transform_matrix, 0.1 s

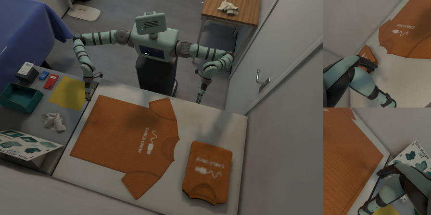R 557 -308 147, 0 0 -100, 100 0 0, 81, tips 13 -8 104, 18 86 105, 3 87 105. L 387 414 207, -1 0 -100, -100 0 1, 81, tips 13 8 104, 18 -86 105, 3 -87 105. Base. Camera 1034 333 1315, -40 -11 -91, -28 96 1
right matrix: 0.001 1.000 0.003 0.557 1.000 -0.001 -0.001 -0.308 -0.001 0.003 -1.000 0.147; gripper: 0.081; thumb: 0.013 -0.008 0.104; index: 0.018 0.086 0.105; middle: 0.003 0.087 0.105
left matrix: 0.000 -1.000 -0.005 0.387 -1.000 0.000 -0.001 0.414 0.001 0.005 -1.000 0.207; gripper: 0.081; thumb: 0.013 0.008 0.104; index: 0.018 -0.086 0.105; middle: 0.003 -0.087 0.105
base: 0.000 0.000 0.000

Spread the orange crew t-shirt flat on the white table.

right matrix: 0.001 1.000 0.002 0.562 1.000 -0.001 0.000 -0.308 0.000 0.002 -1.000 0.135; gripper: 0.061; thumb: 0.013 0.004 0.104; index: 0.018 0.074 0.106; middle: 0.003 0.075 0.105
left matrix: 0.000 -1.000 -0.001 0.418 -1.000 0.000 -0.001 0.397 0.001 0.001 -1.000 0.186; gripper: 0.061; thumb: 0.013 -0.004 0.104; index: 0.018 -0.074 0.106; middle: 0.003 -0.075 0.105
base: 0.000 0.000 0.001
